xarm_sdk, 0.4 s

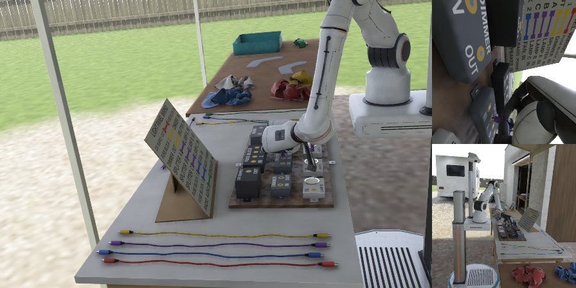R 429 175 64, -7 -83 -55, 100 -9 0, 0, tips 24 53 154, 26 79 157, 9 64 89, -14 61 79, -32 59 72. Base. Camera 318 1668 687, 21 -91 -36, -98 -18 -11
arm.set_servo_cartesian([428.7, 175.4, 63.7, -179.9, 56.8, 85.1])
arm.set_gripper_position(0)
arm.move_thumb(24.2, 53.0, 154.4)
arm.move_index(26.0, 79.1, 156.7)
arm.move_middle(9.0, 64.2, 88.9)
arm.move_ring(-14.2, 60.8, 78.9)
arm.move_little(-31.5, 59.3, 71.9)
base.move(0.0, 0.0, 0.0)

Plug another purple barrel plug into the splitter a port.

arm.set_servo_cartesian([428.2, 180.1, 57.3, -179.9, 56.8, 85.2])
arm.move_thumb(27.2, 62.9, 149.5)
arm.move_index(27.9, 69.1, 151.6)
arm.move_middle(9.0, 63.4, 89.2)
arm.move_ring(-14.4, 60.9, 78.8)
arm.move_little(-31.0, 59.3, 71.9)
